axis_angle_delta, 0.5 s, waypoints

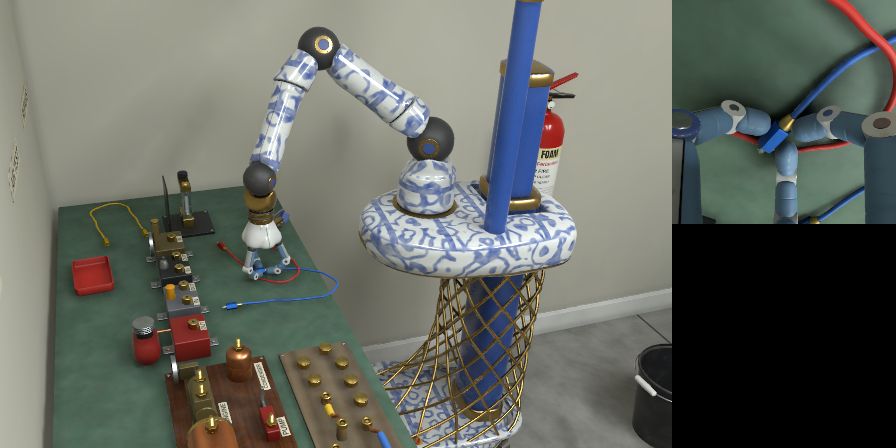R 473 47 821, 0 0 -100, -26 97 0, 19, tips 0 -20 133, 12 9 130, -13 10 130. Base. Camera 641 1475 1750, -21 -85 -48, -97 22 2

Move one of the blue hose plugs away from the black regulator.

position: 0.0 0.0 0.0; gripper: 3.9; thumb: 0.0 -0.7 0.0; index: 1.0 0.5 0.2; middle: -1.1 0.4 0.2
base: 0.1 0.0 0.0
